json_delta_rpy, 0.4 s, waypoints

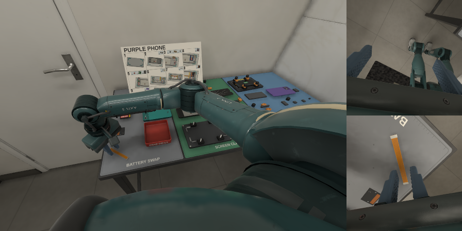R 447 15 34, 0 -1 -100, -53 85 0, 22. L 356 326 273, 0 0 -100, 0 -100 0, 110. Base. Head -32 45. Camera 98 -43 481, 60 -37 -71, -53 -85 0

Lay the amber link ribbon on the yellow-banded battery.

{"right": {"position": {"x": -7.3, "y": -9.3, "z": -19.2}, "rotation": {"roll": 0.0, "pitch": 0.0, "yaw": -0.5}}, "base": {"forward": 0.1, "left": -0.2, "turn_left": 0.0}, "head": {"pan": 0.2, "tilt": 0.0}}
